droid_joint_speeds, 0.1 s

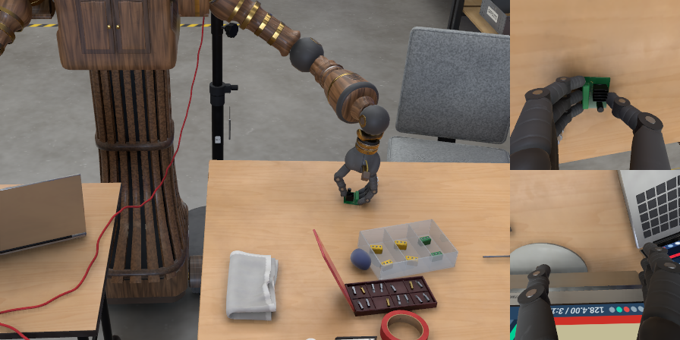R joints 47 22 58 16 -107 -102, 661 -452 115, 0 0 -100, 0 100 0, 126, tips 0 -75 145, 23 74 147, 0 74 147, -23 74 147. L joints 10 56 67 61 -90 60, 441 641 22, -3 -12 -99, -20 -97 12, 30, tips 0 24 144, 23 -22 146, 0 -24 147, -23 -23 147. Torso joints 709. Camera 1901 248 1085, -83 7 -56, 7 100 3

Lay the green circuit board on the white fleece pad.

[0.01, 0.00, -0.02, 0.00, 0.01, 0.00, 0.00, 0.000, 0.000, 0.000, 0.000, 0.000, 0.000, 0.000, 0.000, 0.000, 0.000, 0.000, 0.000, -0.01, 0.19, 0.23, 0.19, -0.14, 0.27, 0.88, 0.000, 0.000, 0.000, 0.000, 0.000, 0.000, 0.000, 0.000, 0.000, 0.000, 0.000, 0.000, 0.000]
